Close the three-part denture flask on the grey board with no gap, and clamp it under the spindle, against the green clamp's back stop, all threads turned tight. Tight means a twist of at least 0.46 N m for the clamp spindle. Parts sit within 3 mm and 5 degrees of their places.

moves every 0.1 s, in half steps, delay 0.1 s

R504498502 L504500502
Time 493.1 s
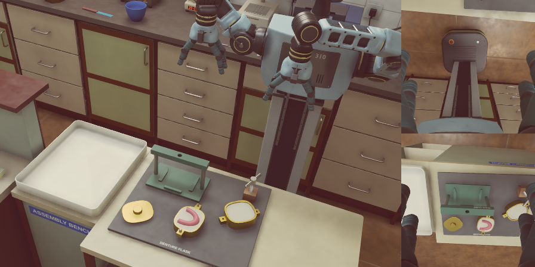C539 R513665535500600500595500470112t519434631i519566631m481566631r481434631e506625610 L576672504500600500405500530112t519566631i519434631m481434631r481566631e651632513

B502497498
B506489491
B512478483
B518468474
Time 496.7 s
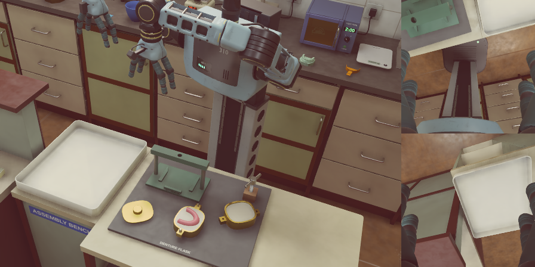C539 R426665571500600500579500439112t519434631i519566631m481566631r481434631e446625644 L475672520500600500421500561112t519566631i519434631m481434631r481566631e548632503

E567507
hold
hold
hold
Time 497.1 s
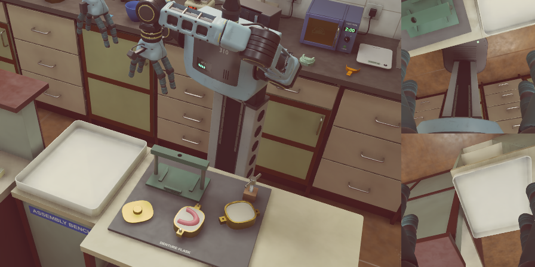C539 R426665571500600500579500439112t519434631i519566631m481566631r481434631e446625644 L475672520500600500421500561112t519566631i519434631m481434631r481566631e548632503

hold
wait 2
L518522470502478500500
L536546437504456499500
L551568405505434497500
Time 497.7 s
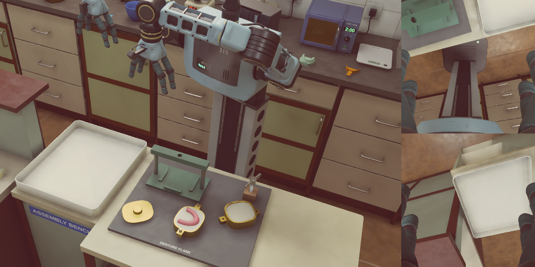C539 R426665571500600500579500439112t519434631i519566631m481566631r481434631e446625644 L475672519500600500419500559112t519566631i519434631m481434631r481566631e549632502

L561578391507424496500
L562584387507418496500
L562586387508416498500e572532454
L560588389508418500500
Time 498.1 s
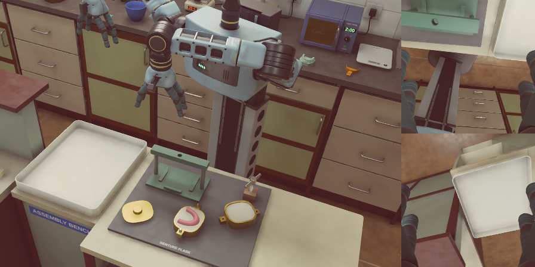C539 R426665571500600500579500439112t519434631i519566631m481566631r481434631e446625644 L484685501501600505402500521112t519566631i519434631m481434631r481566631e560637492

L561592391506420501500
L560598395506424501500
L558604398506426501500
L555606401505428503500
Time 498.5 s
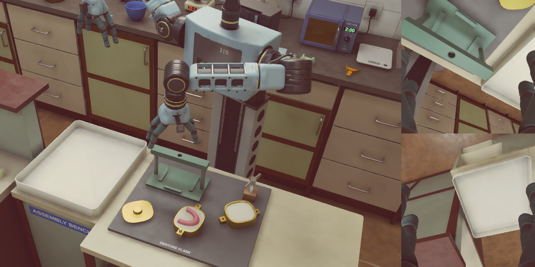C539 R426665571500600500579500439112t519434631i519566631m481566631r481434631e446625644 L494701483497600510404500473112t519566631i519434631m481434631r481566631e572643486

L553608403505428503500
L553608405503430503500e539544483
L553606405503430503500
L550598410501436506500e532554485
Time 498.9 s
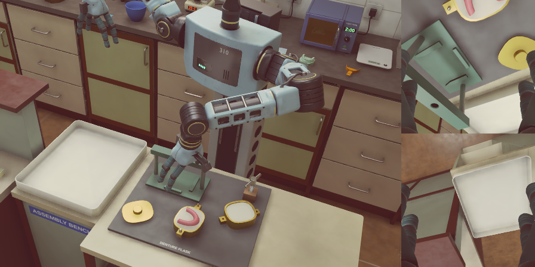C539 R426665571500600500579500439112t519434631i519566631m481566631r481434631e446625644 L503720466491599511424501435112t519566631i519434631m481434631r481566631e580652481

L543586421501444506500e524554487
L530558449501462504500
hold
hold
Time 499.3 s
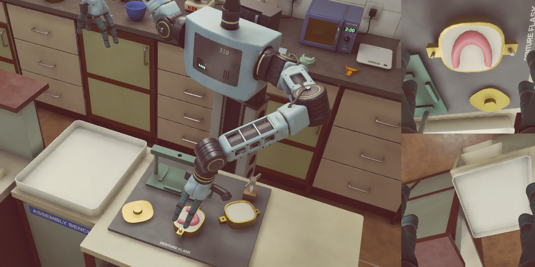C539 R426665571500600500579500439112t519434631i519566631m481566631r481434631e446625644 L510734452486599509449501414112t519566631i519434631m481434631r481566631e585660479

hold
hold
hold
hold
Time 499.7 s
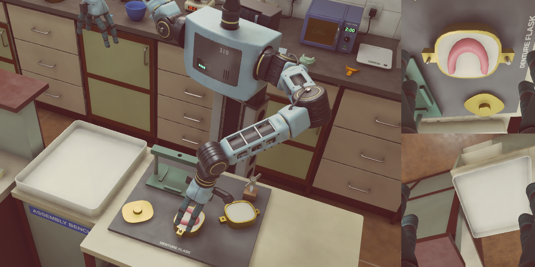C539 R426665571500600500579500439112t519434631i519566631m481566631r481434631e446625644 L511736451485599508453500412112t519566631i519434631m481434631r481566631e585661479

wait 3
L491518508500498500500
L484538514
L484554514
L490558510
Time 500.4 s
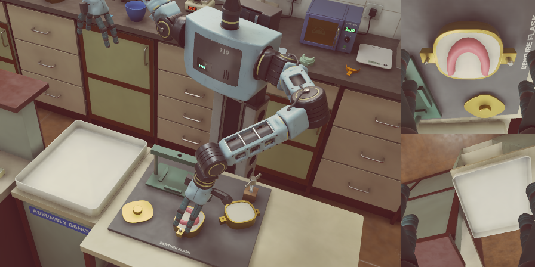C539 R427664571500600500579500439112t519434631i519566631m481566631r481434631e446625644 L509739451485599508454500411112t519566631i519434631m481434631r481566631e584662479

L495552505
L499544504
L500528502
hold
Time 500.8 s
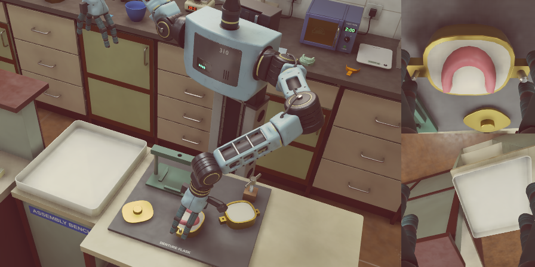C539 R426665571500600500579500439112t519434631i519566631m481566631r481434631e446625644 L508748453485599508454500411112t519566631i519434631m481434631r481566631e581666478

hold
L502500502
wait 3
Lt500488500i500512500m500512500r500488500
hold
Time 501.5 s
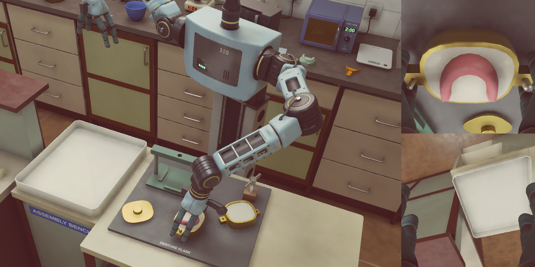C539 R426665571500600500579500439112t519434631i519566631m481566631r481434631e446625644 L508750452485599508454500411112t519566631i519434631m481434631r481566631e580666478

Lt500489500i500511500m500511500r500489500
Lt500489499i500510499m500510499r500490499
Lt500490500i500511500m500511500r500489500
Lt500495501i500508501m500508501r500491501
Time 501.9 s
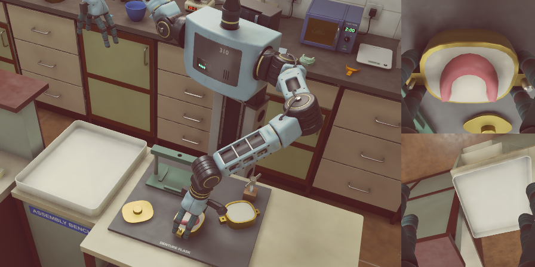C539 R426665571500600500579500439112t519434631i519566631m481566631r481434631e446625644 L508750452485599508454500411089t519553631i519447631m481447631r481553631e581666478

Lt500482501i500529500m500529500r500472500
Lt500469498i500549493m500548493r500453493
Lt500465496i500553490m500552490r500449490
Lr500449490
hold
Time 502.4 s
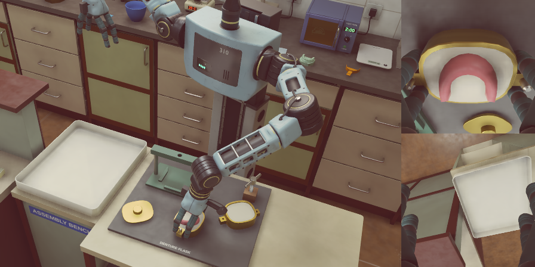C539 R426665571500600500579500439112t519434631i519566631m481566631r481434631e446625644 L508750452485599508454500411083t519550631i519450632m481450632r481549632e580666478

hold
L502490500
L502474500
L501444506500512500500
L501408516498534500500
L501384526498560500500
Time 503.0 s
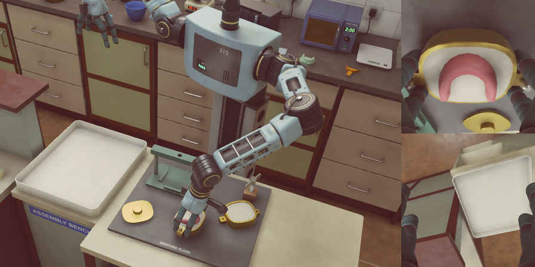C539 R426665571500600500579500439112t519434631i519566631m481566631r481434631e446625644 L508747452485599509452500412083t519549631i519450632m481450632r481549632e581665478

L502382536500584500500
L501390543500600500500e495466507
L499396545502606500500e487468507
L498400547500608500500e483468508
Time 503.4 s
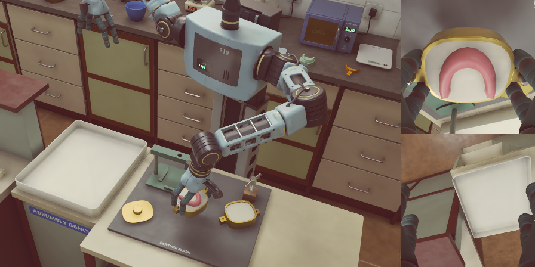C539 R427664571500600500579500439112t519434631i519566631m481566631r481434631e446625644 L508729457490599513420500440083t520549631i519450632m481450632r481549632e583659479

L498402549502610500500e479470508
L499410555500610500500e479472508
L501418561502610500500e479474508
L500432569500608500500e481476508
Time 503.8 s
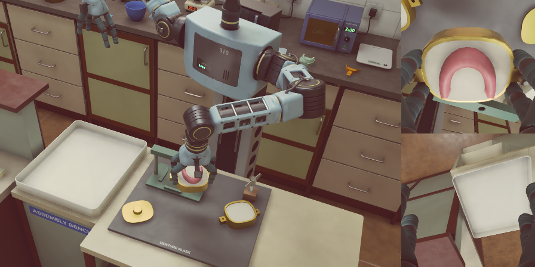C539 R426665571500600500579500439112t519434631i519566631m481566631r481434631e446625644 L508715464499599517400500492083t520549631i519450632m481450632r481549632e581654481

L501448580502610500500e483480508
L502464587500610500500e483480508
L502476598502610500500
L502486604500608500500
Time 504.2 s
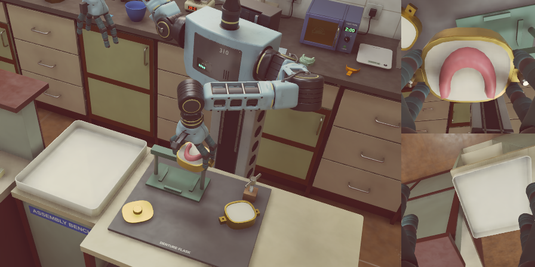C539 R426665571500600500579500439112t519434631i519566631m481566631r481434631e446625644 L508705476509599514415500553083t520549631i519450632m481450632r481549632e579650482

L502492608502608500500
L503496610502608500500
L505496609502608500500e469490507
L504498607500608500500e465488509
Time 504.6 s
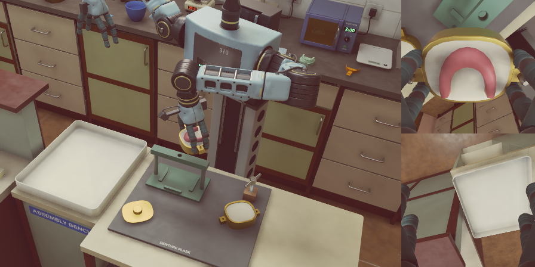C539 R426665571500600500579500439112t519434631i519566631m481566631r481434631e446625644 L508703495516599505472500596083t520549631i519450632m481450632r481549632e575649483

L505502603500608500500e463490510
L505512593502610500500e461496508
L504526579502608500500
L503542563502608500500
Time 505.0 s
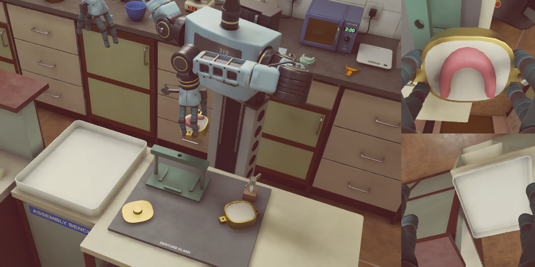C539 R426665571500600500579500439112t519434631i519566631m481566631r481434631e446625644 L509704512516598493536501593083t520549631i519450632m481450632r481549632e570647484

L504558546502608500500
L505572532502608500500e482534492
L506586517500608500500
L506594509500608500500t499467497i501553490m501551490r501450490
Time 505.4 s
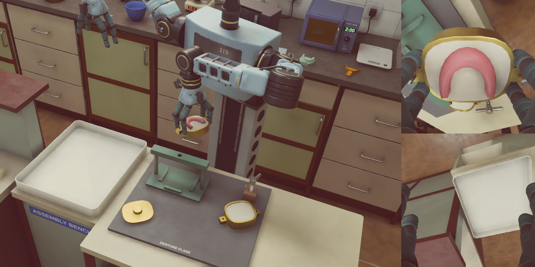C539 R426665571500600500579500439112t519434631i519566631m481566631r481434631e446625644 L509714521509598485585500553083t520549631i519450632m481450632r481549632e565651484

L505598505500608500500i501553490m501551490r501450490
L500594492500600500500i501553489m501551490r501450490
L494588471500586500500i501553489m501551490r501450490
L485570448500562500500i501553489m501551490r501450490
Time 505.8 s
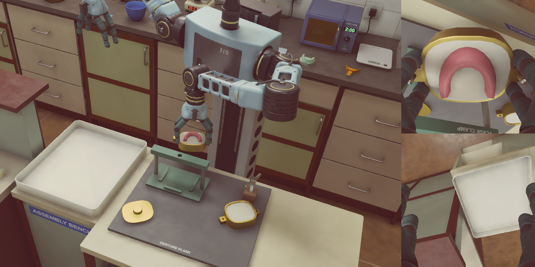C539 R426665571500600500579500439112t519434631i519566631m481566631r481434631e446625644 L509729522500598482600500499083t520549631i519450632m481450632r481549632e564660481

L480546435500536500500i502553489m502551490r502450490
L482522443i502553489m502551490r502450490e518508496
L488506464i502553489m502551490r502450490e512498498
Li502553489m502551490r502450490
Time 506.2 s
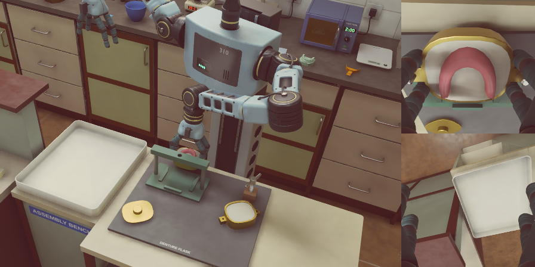C539 R426665571500600500579500439112t519434631i519566631m481566631r481434631e446625644 L506741513494598484593499464083t520549631i519450632m481450632r481549632e569666479

Li502553489m502551490r502450490
Li502553489m502551490r502450490
Li502553489m502551490r502450490
L501498494504500499500i502553489m502551490r502450490
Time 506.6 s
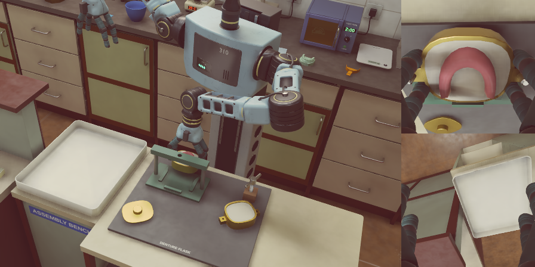C539 R426665571500600500579500439112t519434631i519566631m481566631r481434631e446625644 L505742510494598484593500464083t520549631i519450632m481450632r481549632e569665479

L496502480509500496500i502553489m502551490r502450490
L492508471513500495500i502553489m502551490r502450490
L491512469513500495500i502552489m502551490r502450490
L493514479i502552489m502551490r502450490
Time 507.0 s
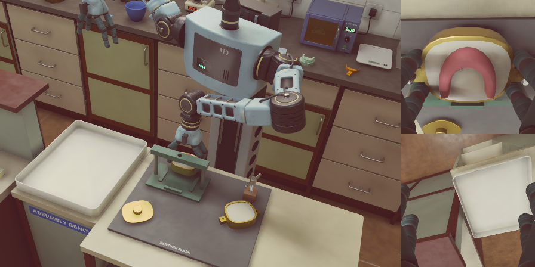C539 R426665571500600500579500439112t519434631i519566631m481566631r481434631e446625644 L504743508496599488593499464083t520549631i519450632m481450632r481549632e570666479

L498516490504500499500t498467497i502552489m502551490r502450490
L500512498i502552489m502551490r502450490
Li502552489m502551490r502450490
L502502502500500500500i502552489m502551490r502450490
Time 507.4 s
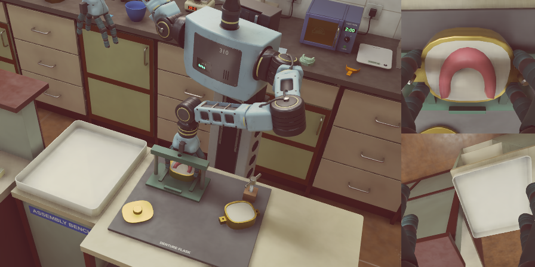C539 R426665571500600500579500439112t519434631i519566631m481566631r481434631e446625644 L503746505497600492593500464083t519549631i519450632m481450632r481549632e571668479

Li502552489m502551490r502450490
Li502552489m502551490r502450490
Li502552489m502551490r502450490
L502504502t499483500i501528499m501527499r501474499
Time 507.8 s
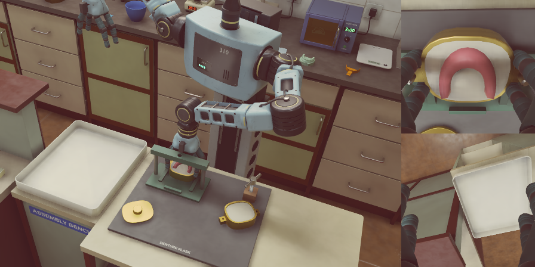C539 R426665571500600500579500439112t519434631i519566631m481566631r481434631e446625644 L503746505497600492593500464083t519549631i519450632m481450632r481549632e571668479

Lt500501500i500501500m500501500r500501500
L502500502t500502500i500498500m500498500r500502500
L502496502t500504500i500496500m500496500r500504500
L505478505t500510500i500489500m500490500r500510500
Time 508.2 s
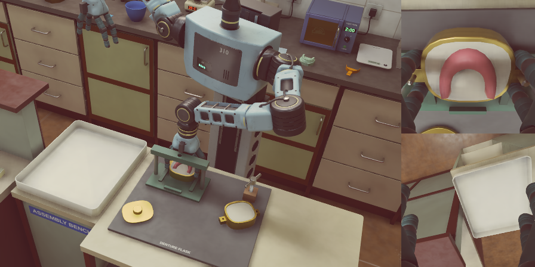C539 R426665571500600500579500439112t519434631i519566631m481566631r481434631e446625644 L502746505497600492593500464087t519551631i519448631m481448631r481551631e571669479

L506454511t500516499i500486499m500484499r500516499
L516434536500498500500t500512500i500489500m500488500r500512500
L529426571502492500500
L536418582502470500500t500500501i500499500m500499500r500501500e494456509
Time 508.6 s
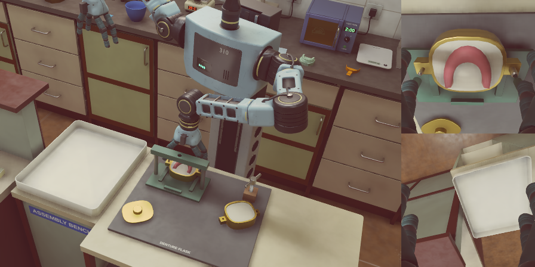C539 R426665571500600500579500439112t519434631i519566631m481566631r481434631e446625644 L504738508497600492593500464112t519567631i519434631m481434631r481566631e572666479

L532408563506436499500e500452510
L525408523508406498500e518454508
L526420486512388499500e542468505
L536440456513380501500e568484502
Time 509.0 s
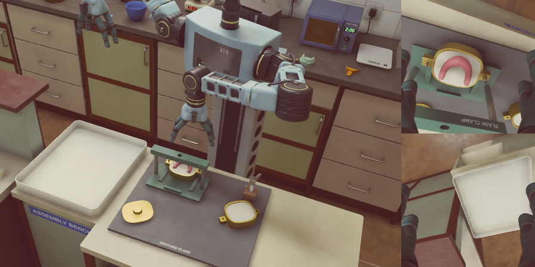C539 R426665572500600500579500439112t519434631i519566631m481566631r481434631e446625644 L509723517500600494600500501112t519566631i519434631m481434631r481566631e573658480

L547460435511380502500e588500500
L557478421509380504500e601508505
L563490411507380505500
L566496408506380507500
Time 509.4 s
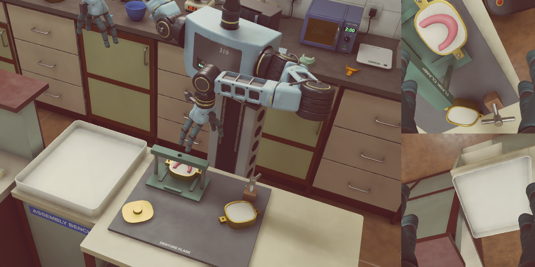C539 R426665571500600500579500439112t519434631i519566631m481566631r481434631e446625644 L516717506499600501574500567112t519566631i519434631m481434631r481566631e587657480

L566498406504382507500
L568500406502382508500
L566500404500382508500
L568500404498380509500
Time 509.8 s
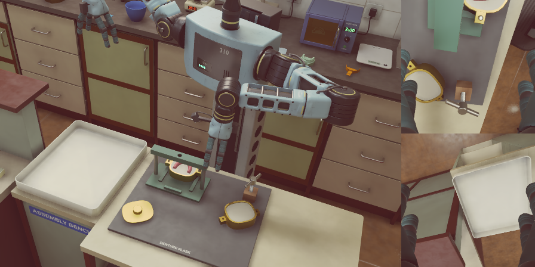C539 R426665571500600500579500439112t519434631i519566631m481566631r481434631e446625644 L527716490493600502513499599112t519566631i519434631m481434631r481566631e606662484

L566500404496380509500
L564504409495380507500
L561510413493382508500e543518528
L553522423491382506500e529512520
